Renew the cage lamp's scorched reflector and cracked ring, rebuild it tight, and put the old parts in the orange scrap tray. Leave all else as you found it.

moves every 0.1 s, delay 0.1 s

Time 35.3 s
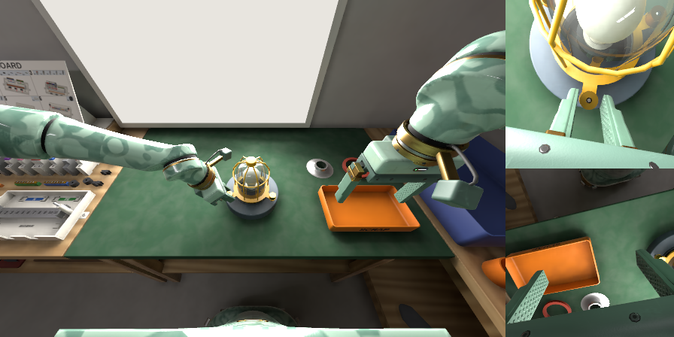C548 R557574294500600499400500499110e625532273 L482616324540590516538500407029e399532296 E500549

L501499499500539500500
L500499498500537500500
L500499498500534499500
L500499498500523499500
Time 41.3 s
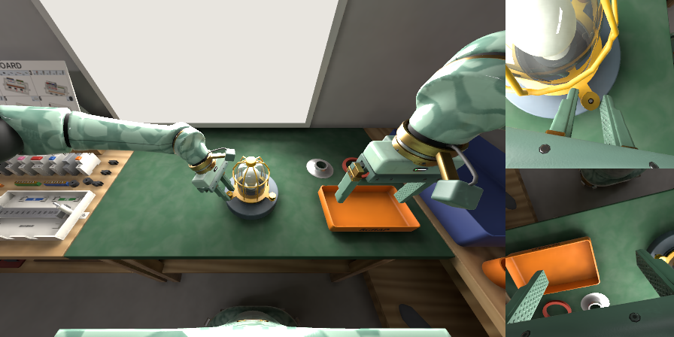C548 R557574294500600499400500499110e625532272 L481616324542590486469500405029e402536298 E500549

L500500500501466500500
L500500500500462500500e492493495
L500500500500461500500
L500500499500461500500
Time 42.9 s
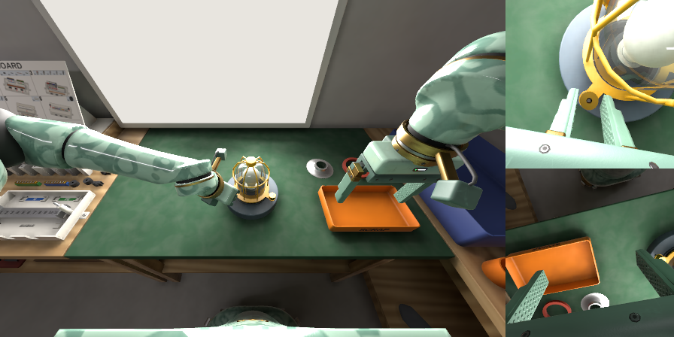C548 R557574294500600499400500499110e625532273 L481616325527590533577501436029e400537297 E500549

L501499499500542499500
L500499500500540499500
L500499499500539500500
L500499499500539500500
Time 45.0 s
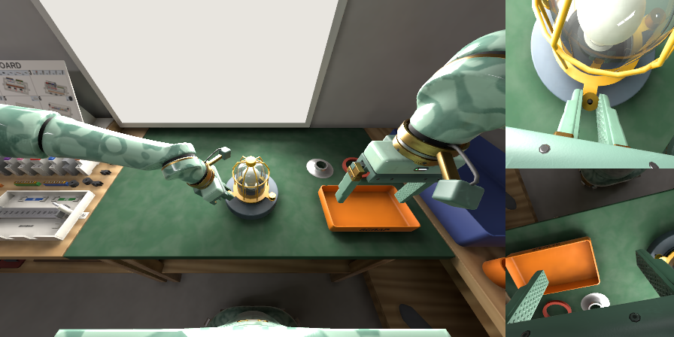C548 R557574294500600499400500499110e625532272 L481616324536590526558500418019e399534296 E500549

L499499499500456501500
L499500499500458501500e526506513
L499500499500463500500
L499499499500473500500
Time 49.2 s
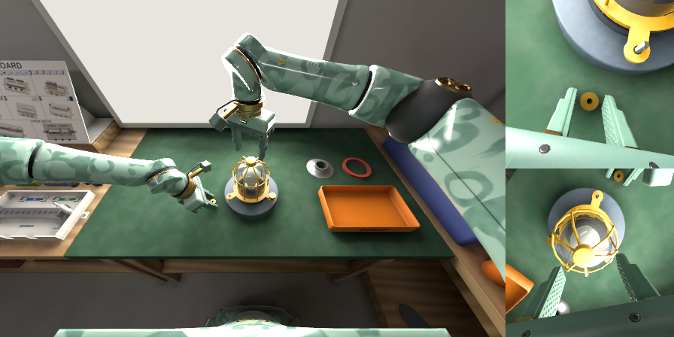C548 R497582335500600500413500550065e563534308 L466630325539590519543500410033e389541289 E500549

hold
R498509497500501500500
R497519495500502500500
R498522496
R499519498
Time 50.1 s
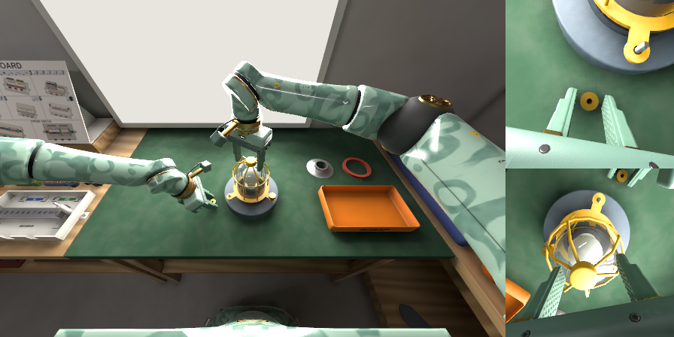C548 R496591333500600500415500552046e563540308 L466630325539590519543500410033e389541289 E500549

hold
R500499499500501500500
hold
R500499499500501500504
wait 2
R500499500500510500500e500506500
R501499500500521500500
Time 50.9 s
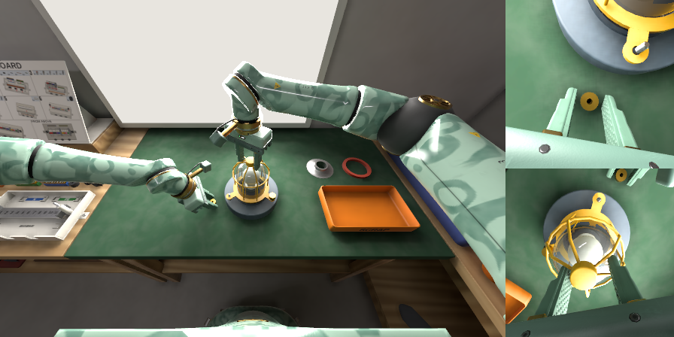C548 R496591333500600500416500554045e563541308 L466630325539590519543500410033e389541289 E500549

R502499501501532500500
R503499502501538500490
R504499502501541500500
R504499501500543500500
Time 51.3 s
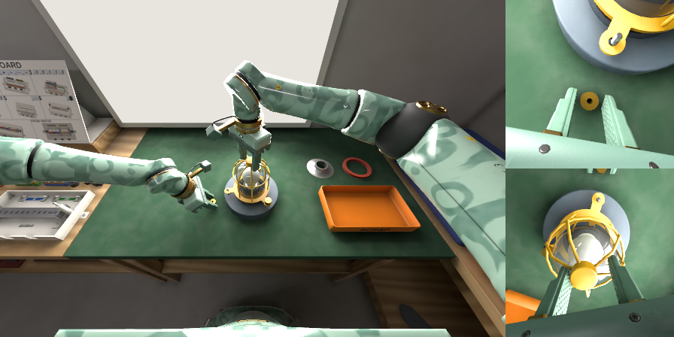C548 R497591334500600500440500580045e564543308 L466629325539590519543500410033e389541289 E500549

R504499501500543500500e500512499
R504499500500543500504e501508499
R504499500500543500500e502502499
R504499500500543500500e503500500
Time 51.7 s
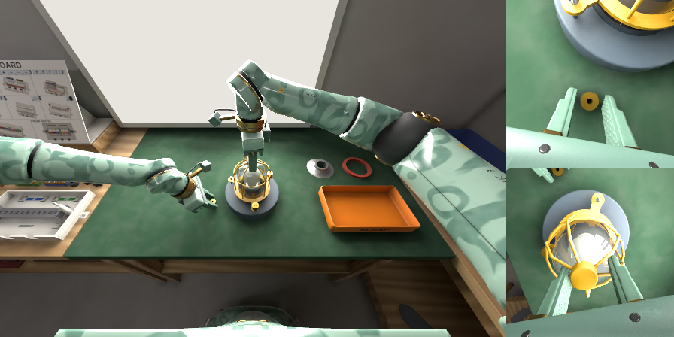C548 R498591335500600500496500600044e564547307 L466629325539590519543500410033e389541289 E500549

R504499499500543500500e503501500
R503499499501544500500e502500500
R503499498500542500500
R504499498500539500490e503500500
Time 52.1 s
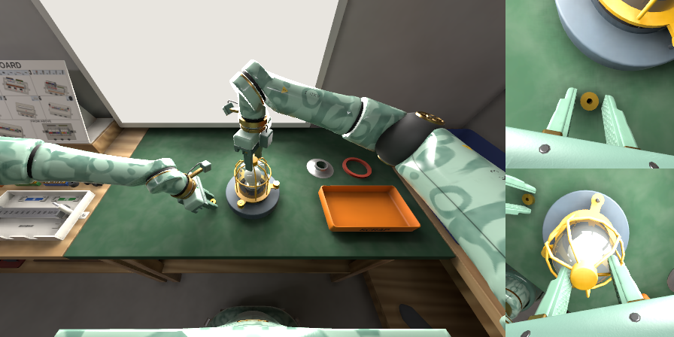C548 R500591335500600500554500584045e566547307 L466629325539590519543500410033e389541289 E500549

R503499498500534501500e504498500
R502499499500527500500
R501499498500517500500
R500500499500508500520
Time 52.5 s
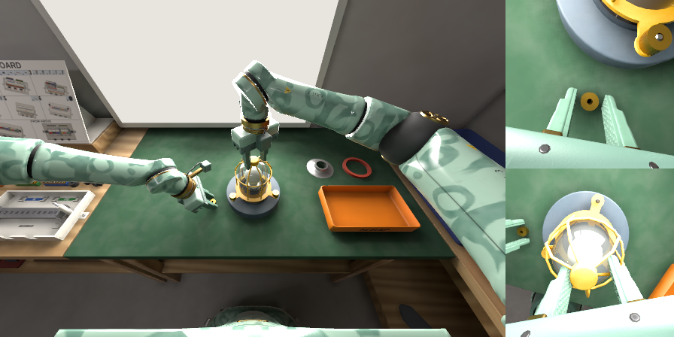C548 R501591334500600501585500552044e567547307 L466629325539590519543500410033e389541289 E500549

hold
hold
hold
hold
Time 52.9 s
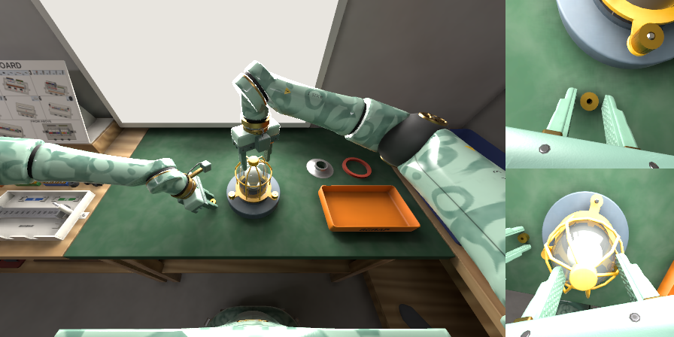C548 R501591334500600500589500546064e567547307 L466630325539590519543500410033e389541289 E500549

R500499499
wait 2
R500486499 L496488497
R500474498 L493477496500502500500
R504472492501501501500 L498472496500511499500e490489491
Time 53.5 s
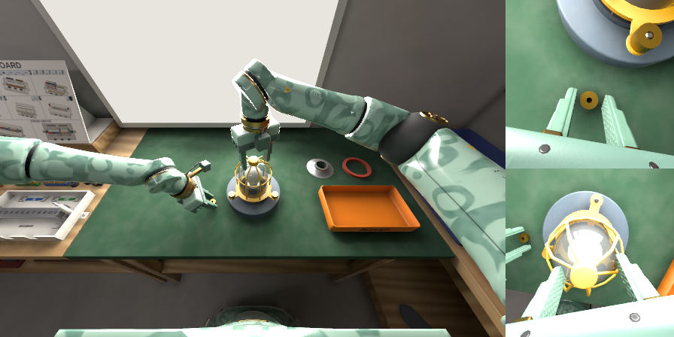C549 R501587334500600500589500546064e567543307 L465626324539590519543500410033e387538287 E500549

R510478484503503502469 L506472498500521500500e497490497
R519493474508507504500 L513473500500529500500e508488506
R526509465513511506500e545515489 L517475501500534500500
R528525465517514506500e547516486 L520477501500536500500
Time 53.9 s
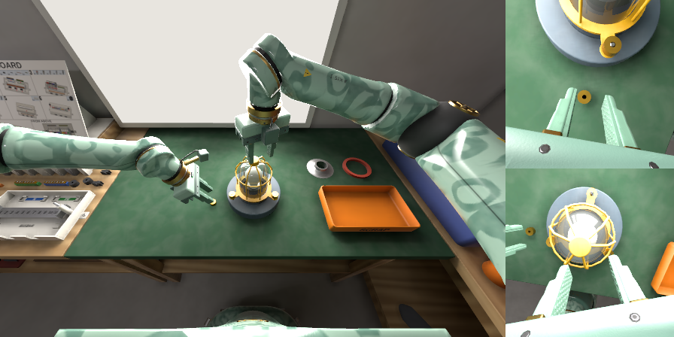C548 R505581328497600507591500541033e575543306 L467616324543590508516500401033e387534287 E500549

R526536473518514506500e540511485 L521480501500534500500
R520545486517513505500e528507488 L519488500499526500500
R513546498514511503500e513506493 L516495500500516500500
R506538505509508502500e503505497 L509499500500508499500
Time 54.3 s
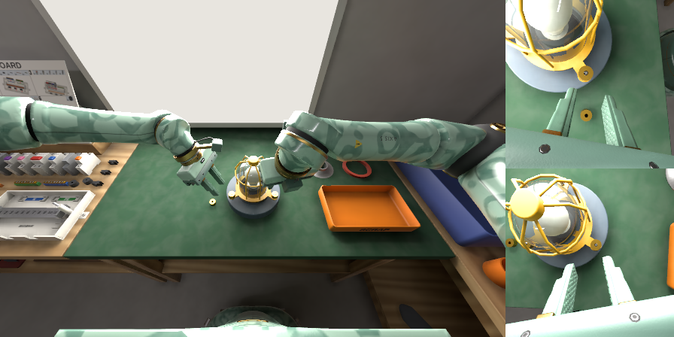C548 R516595316493594534598500521033e592548300 L475607324541590486469500405033e396531294 E500549

R502525507505504501500e499502500
R500512504e498500501 L500500500
R500503501
hold
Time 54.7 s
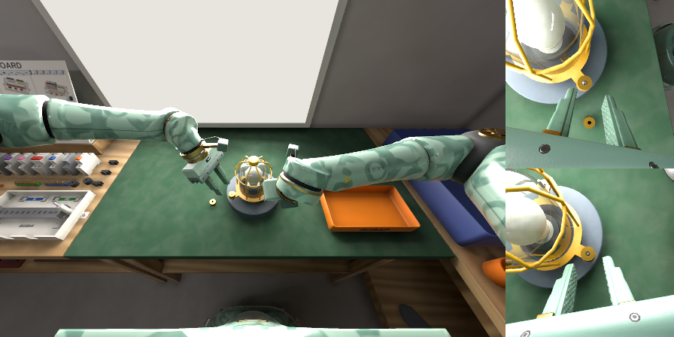C548 R518608319494590543599500513033e593550300 L478608324541590483462500407033e399532296 E500549

hold
R498510505e497499502 L507510500
R497521511e493497504 L513520500501500501500
R498522512e493497504 L514522499
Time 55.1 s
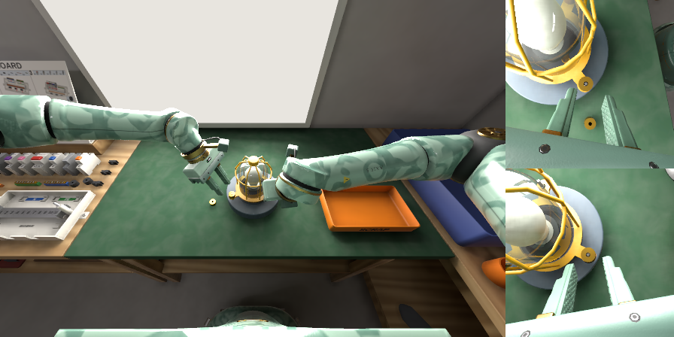C548 R517611321494590543599500514033e591549301 L480611325541590484462500407033e402534298 E500549

R499515508e495498502 L510517498500500500500
R499508504e497498501 L505510497
R500502501501500500467 L501502499500500500467
hold
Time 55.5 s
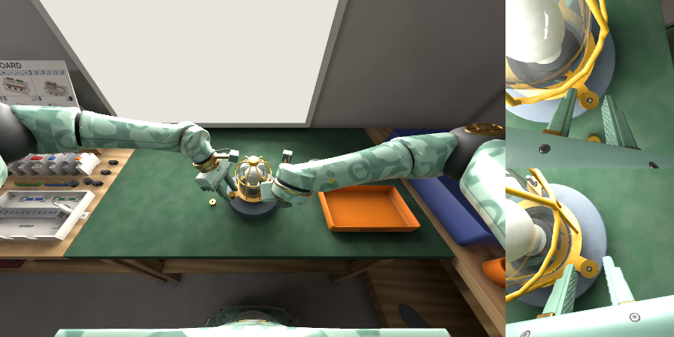C548 R517617324494590543599500513033e589548302 L484617324540590483462500407033e405537300 E500549

hold
hold
R500499499500498500500 L500499499500498500500
R500499499500487500500 L500499499501487500500
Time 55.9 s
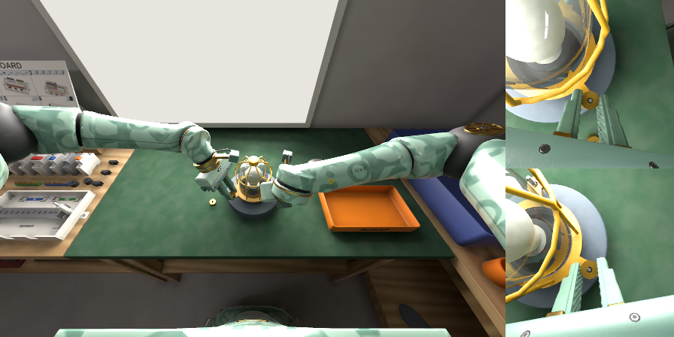C548 R517617324494590544599500514020e590548301 L483617324540590483463500407020e405537300 E500549

R500500499500474500500 L500499500501475500500
R500500499500466499500 L500499500500467500500
R500500499499462499500 L500499500500463500500e491495495
R501500499499459499500 L500499500500460499500
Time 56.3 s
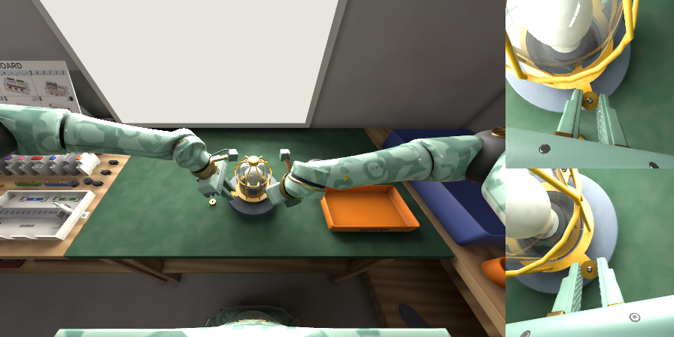C548 R516617324474590535581501558020e599547297 L483617325543590505509501400019e400534297 E500549

R501500499500460499500 L500499500500460499500
R501500499501459499500 L499499499500459500500
R502500499501457498500 L499499499500457500500
R502500499501457498500 L499499499500456499500
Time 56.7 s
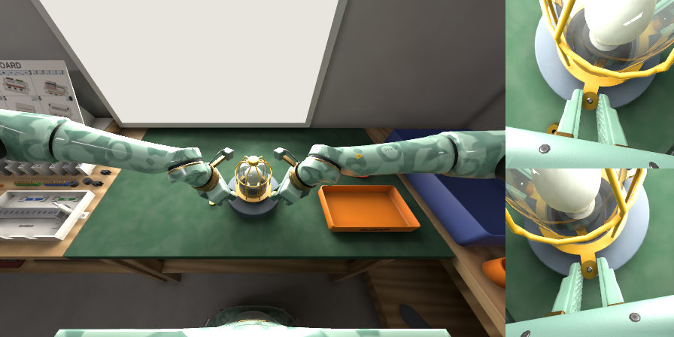C548 R516617323459590516539501592020e603544294 L483617325534590527560501420019e400535297 E500549

R503501500501457498500 L500499499500456499500
R503501500501459499500 L500499499500459500500e525506512
R503501500501465499500 L500499499500465500500
R503500501501477499500 L500499499500476500500
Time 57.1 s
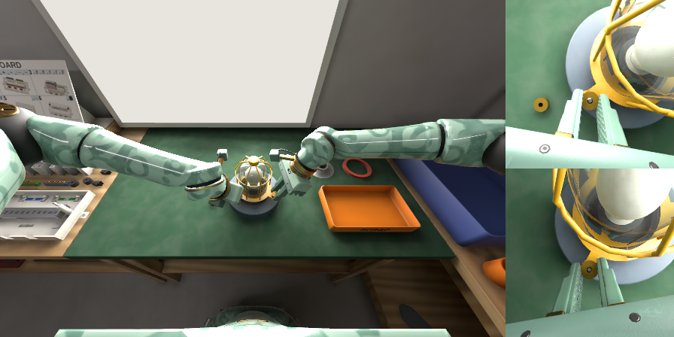C548 R516617323456589489477501597020e600541297 L483617325512590542596501471019e408540301 E500549

R502500501501490499510 L500499499500490500510
L500499499500498500500
hold
R501500500
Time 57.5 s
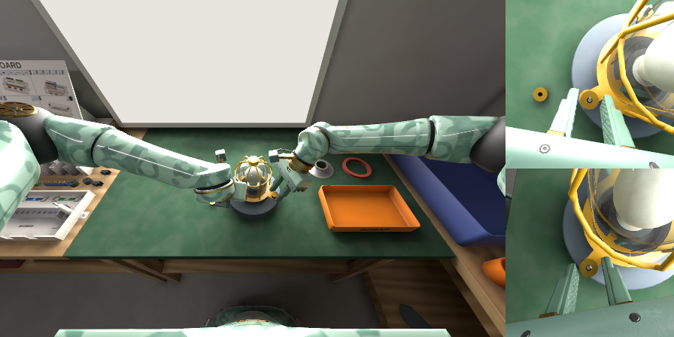C548 R516617323459590484463500593030e597541298 L483616325506590544599501486029e412541303 E500549

hold
R500500499
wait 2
R500499499500502500500 L500500499500502500500
R499499499500513500500 L500500499500513500500
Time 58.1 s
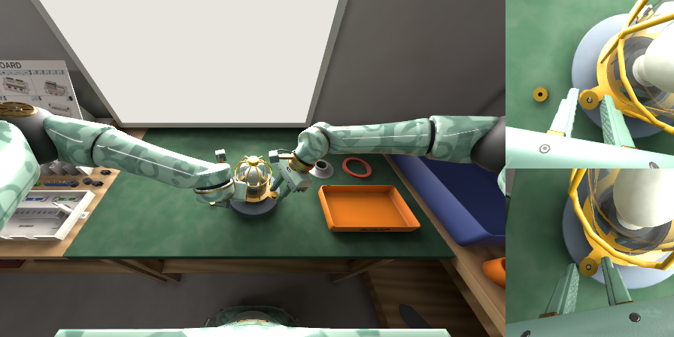C548 R516617323459590484464500593030e598541298 L483617325506590544599500484029e412541303 E500549

R498499499500526500500 L500500500500526500500
R498499500501535500500 L500499500500536499500e475493489
R499499500501541501500 L500499499499541499500
R500499500500544501500 L500499498499543500500
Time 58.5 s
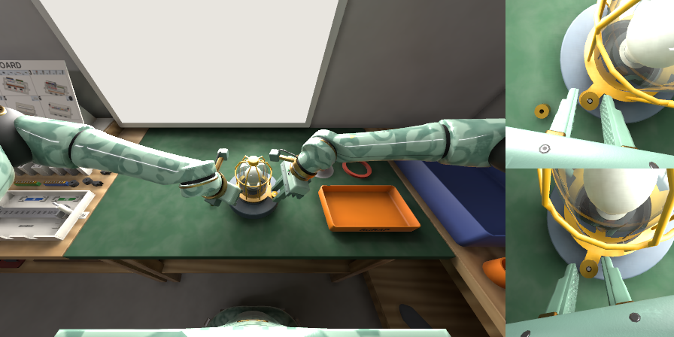C548 R516617323457590503505499600030e601540296 L483617325524590537584500445029e405539300 E500549

R501499500500544501500 L500499499500543500500
R500499501500541501500e496506502 L500499500500541500500
R500499501500540501500 L501499500500540499500
R500500501501539500500 L501499499500539499500
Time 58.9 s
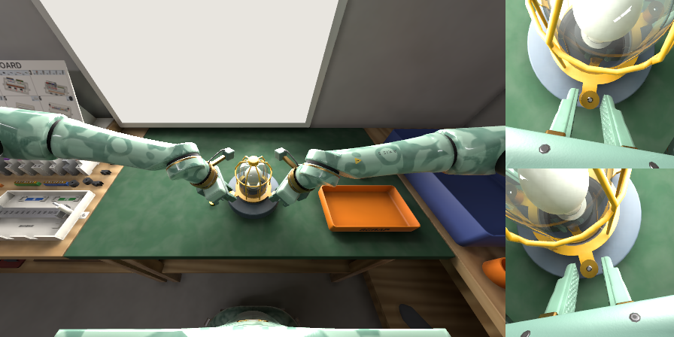C548 R516617323468590530569501572030e601543296 L483617325542590512528501404029e400533297 E500549

R501500501501539500500 L500500498499538500500
R500499501501537501500 L500500498499537500500
R501499500500534500500e475502512 L501500498500534500500
R501499500500520500470 L501499498500520500471
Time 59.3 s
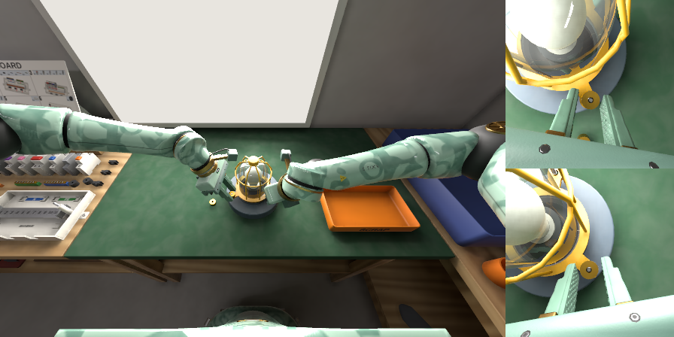C548 R517617324486590542595500530030e594546299 L483617324543590491479500402029e402535298 E500549

R500500500500494500500 L500499499500495500500
R500500499500474499500 L500499500501475500500
R500500499500465499500 L500499500501466500500
R500500499500461499500 L500499500500463500500e494492496
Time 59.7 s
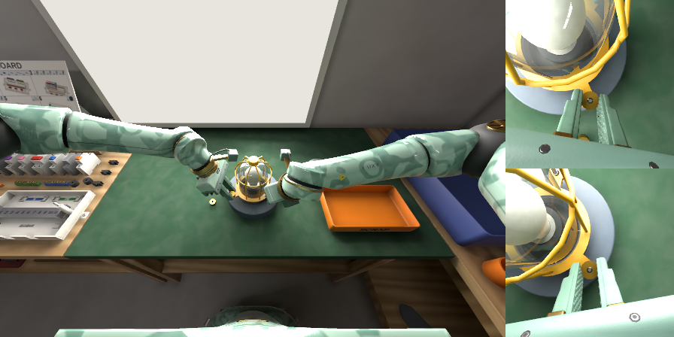C548 R516617324478590538587500550019e597545298 L483617325543590501500501400019e401533298 E500549

R500500499500461499500 L500499500500462500500
R501500499500462499500 L499499499500462500500
R501500499500460499500 L499499500500460499500
R501500499500457498500 L499499500500458499500
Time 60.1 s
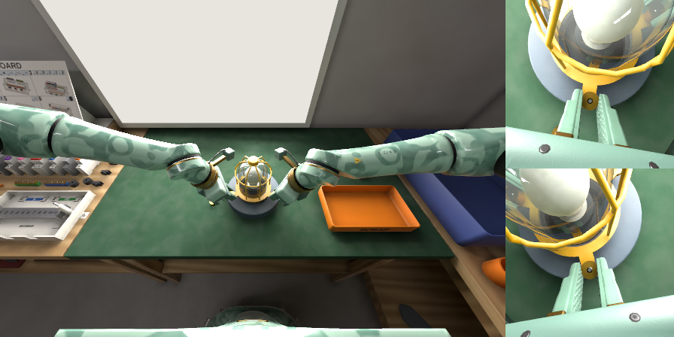C548 R516617323460590519544501590019e603541295 L483617325535590525556501417019e401534297 E500549

R501500499501457498500 L499499500500457499500
R501500499501458499500 L499499500500458500500
R501500500501461499500 L500499499500461500500e523506511
R501500500501466499500 L500499499500466499500
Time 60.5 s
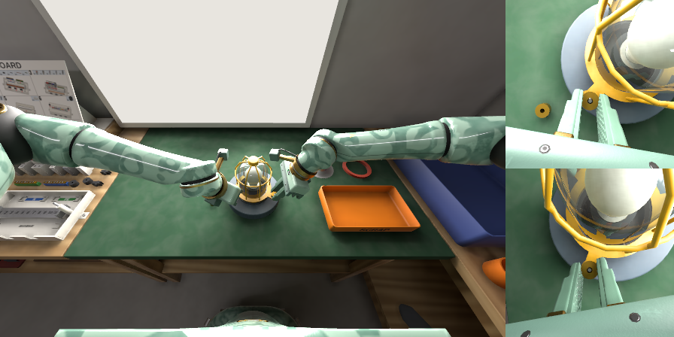C548 R515616323456590494489501599019e601539296 L483617325517590540592501460019e406538300 E500549

R501500500501487500500 L500499499500488499500
R501500501501513500510 L500499499500514500510
R501500501501531500500 L501499499500531500500e480493492
R502500501501540500500e514498492 L501499499500540500500
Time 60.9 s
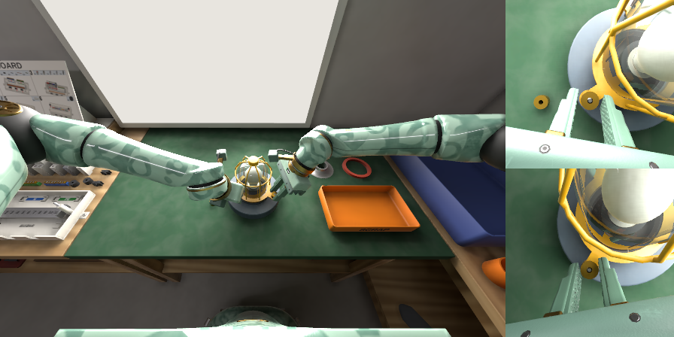C548 R516617323457590493484500599029e599539298 L483617325515590541593501464029e409539302 E500549

R501499501500544501500 L500500499499544499500
R500499501500545501500 L500500498499544499500
R499500501501542501500 L500499499500542500500
R500500501501540501500 L500499500500540500500
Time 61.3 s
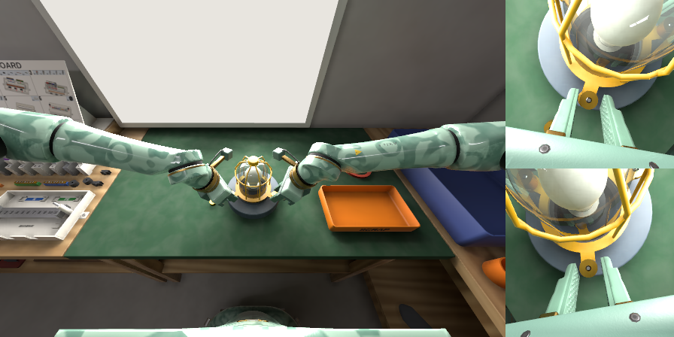C548 R516617323463590524554500584029e602541296 L483617324538590520545501411029e400533297 E500549

R501499501500539501500e485506508 L501499500500538499500
R500499501500539500500 L501499499500538499500
R500499501501538500500 L500500498499538500500
R500500500501535500500 L500500498499536500500
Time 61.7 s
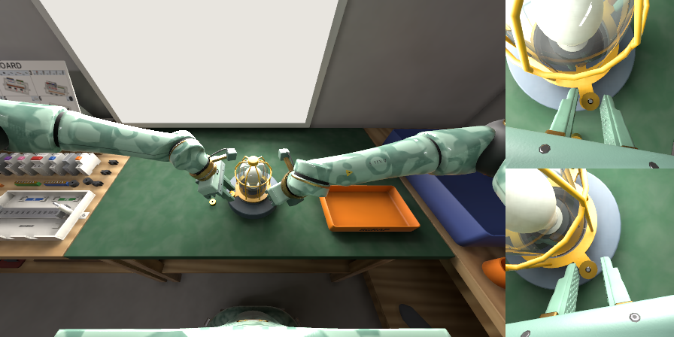C548 R516617324480590538589500546029e597543298 L483617325544590499497500400029e401532298 E500549

R501500500500526500471 L501499498500527500471
R501499500500502500500 L500499499500503500500
R501499499500479499500 L500500499500480500500
R500499499500466499500 L500500500501466500500
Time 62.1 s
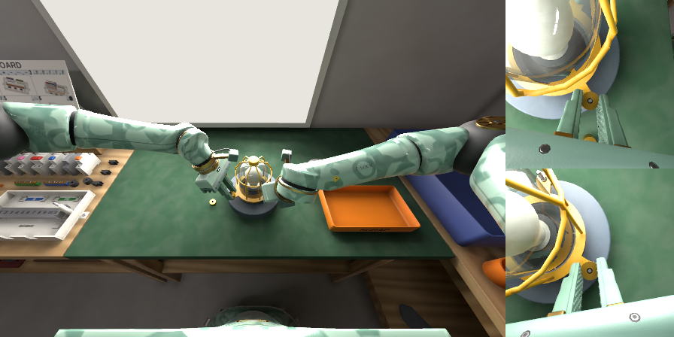C548 R516617324488590542596500528019e591545301 L484617324542590489476500403019e404535299 E500549

R501499499500461499500e523491489 L500500500500461500500e491493494
R501499499500459499500 L500500500500460500500e493502496
R501499498500460499500 L500500500500460500500
R501499499500460499500 L500500499500460500500
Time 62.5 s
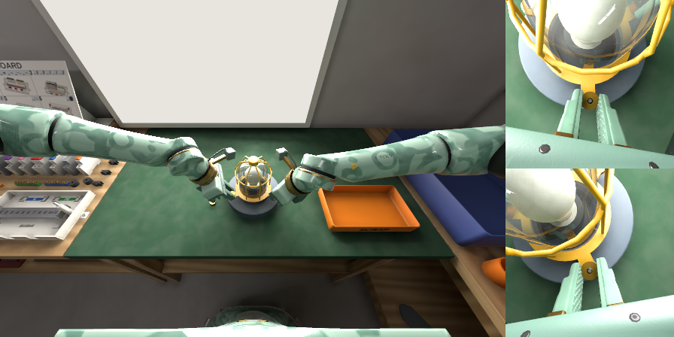C548 R516617324464590526559501581019e601541296 L483617325540590518541500409019e400534297 E500549

R502499499500458498500 L500500499500459500500
R502499499501458498500 L500500499500459500500
R502499499501458499500 L500500499500458500500
R502499500501461499500 L500500499500460500500
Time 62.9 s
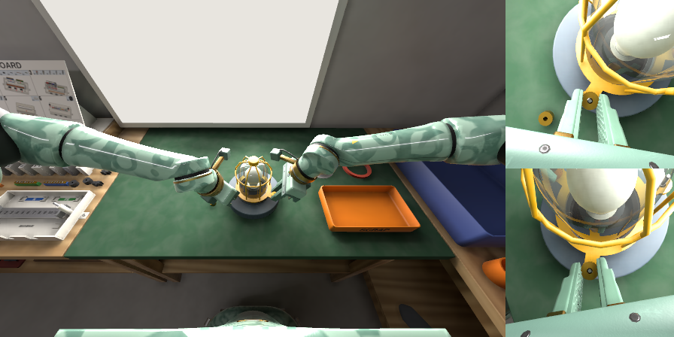C548 R515617323456590503507501600019e601538296 L483616325524590537583501444019e403538298 E500549

R502499500501465499500 L500500499500465500500
L500500499500483500500
R502499501501508500500 L500500499500509500500e494496498
R502499502501527500510 L500500499500528500510
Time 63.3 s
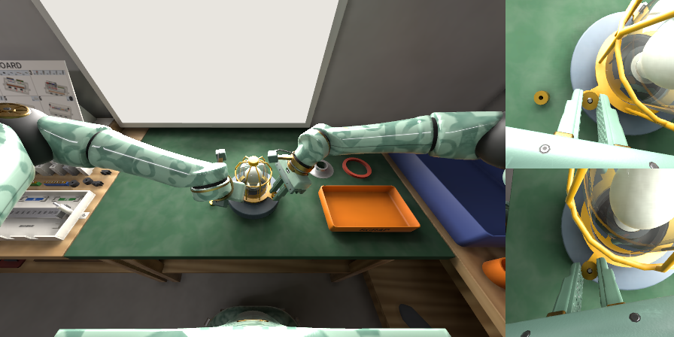C548 R515617322458590487472501596019e597539299 L483617325510590543597500477019e411541302 E500549

R502500502501537500500 L501500499500537500500
R501499501501541500500e511503493 L501499499500541500500
R500499500500543501500 L500499499500543500500
R500499501501544501500 L500499499499543499500
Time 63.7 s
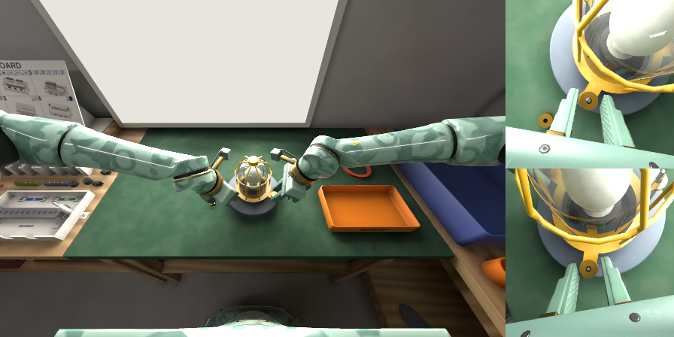C548 R516617323458590512527500596029e601538296 L483617325531590530569501428029e402538298 E500549

R500499501501541501500 L500499499499541499500
R500499501501539501500e487505508 L500499500500539499500
R501500501500539500500 L501500499500538500500
R500499501500538500500 L501500498500538500500
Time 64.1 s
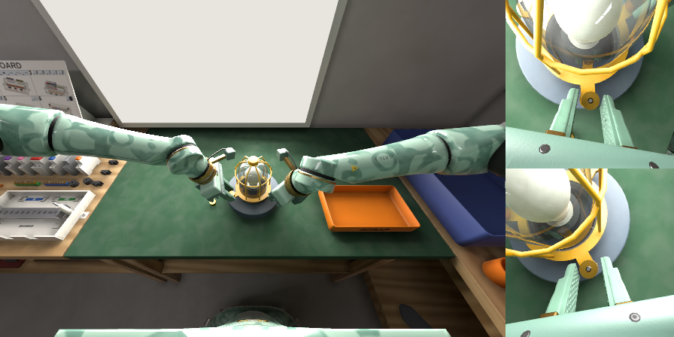C548 R516617323476590536583500556029e597542298 L483616324543590504508500400029e401533297 E500549

R500499500501535500500 L501499498500536500500
R501500500501532500500 L500499498500533500500
R501500500500521500500 L500499498500522500500
R500499500500508500500e493497503
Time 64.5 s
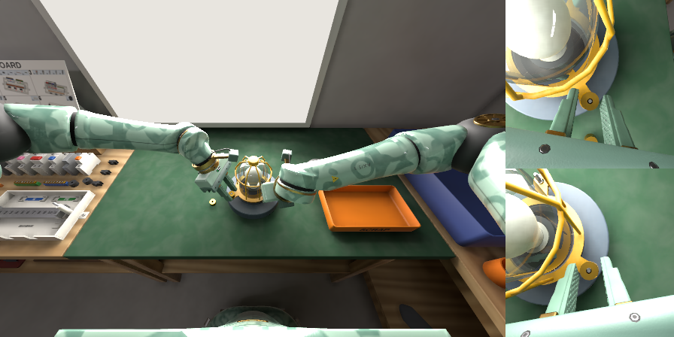C548 R517617324493590543599500517029e590545302 L483616324541590485465500406029e404536299 E500549

R500499499
L500500499500500500500
hold
R500500500500499500471 L500500500500499500471
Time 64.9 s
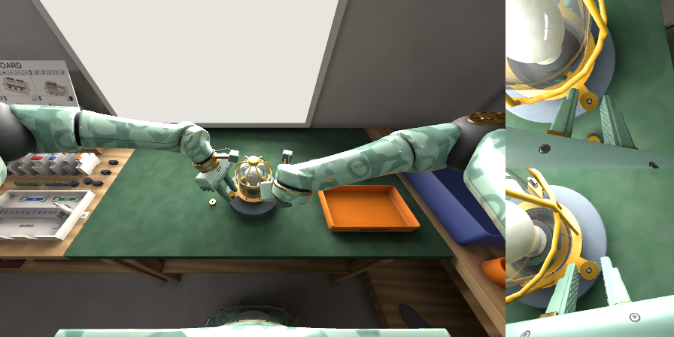C548 R517617324494590544599500513029e588544302 L483617324540590483462500407029e405537299 E500549

R500500499500489500500 L500499500500490500500
R500500498500476500500 L500499501500477500500
R500500498500468499500 L500499501500468500500
R500500498499464499500 L499500501501464500500
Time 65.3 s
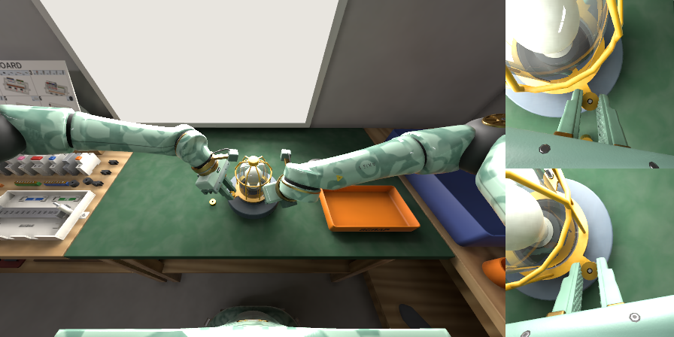C548 R516617324484590541593500537019e592544301 L483617324543590493485500401019e403536299 E500549

R500500498499462499500 L499500501500462500500
R501500498500461499500e514486492 L499500500500461500500
R501500498500461499500 L499500500500461500500e499505500
R501500498500460498500 L499500500500460500500
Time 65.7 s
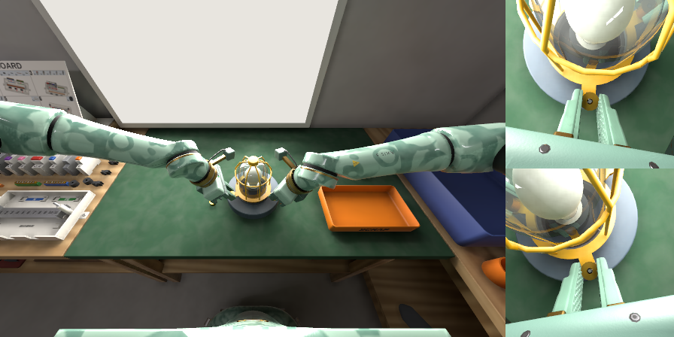C548 R515617323463590525558501581019e601541297 L483617325540590518541501409019e401532297 E500549

R502500498500459498500 L499500500500458500500
R502500499500458498500 L499500500500458500500
R502500499501459498500 L499499500500458500500e522508511
R502500500501464499500 L499499500500463499500
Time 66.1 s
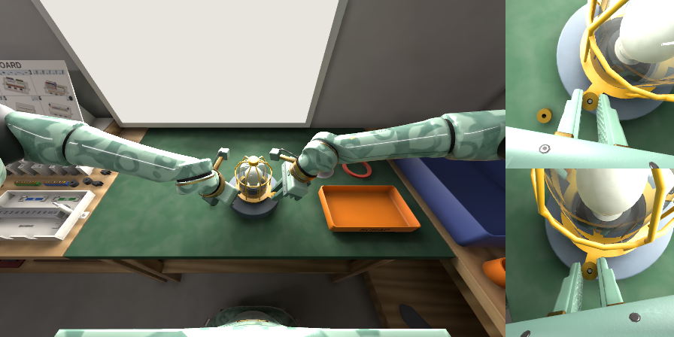C548 R515616322456590495491501600019e599536297 L483616325518590540591501457019e407538300 E500549

R502500500501472499500 L500499499500472499500
R502500501501495499500 L500499499500494500500
R502500502501519500510 L501500499499519500510
R502500502501533500500 L501500499499534500500e477493490
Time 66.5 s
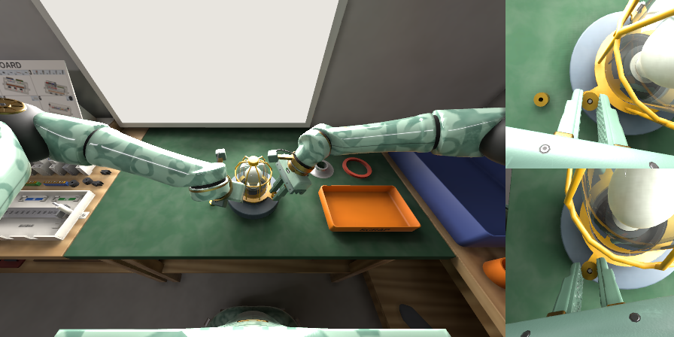C548 R515616322457590489476500597019e597537299 L483616325512590542596500472019e411539302 E500549

R503500501501540500500e511497493 L500500499500540500500
R501499500500542500500 L500499499500542500500
R499500500500542500500 L500499498499542500500
R499500501501541500500 L500499499499541499500
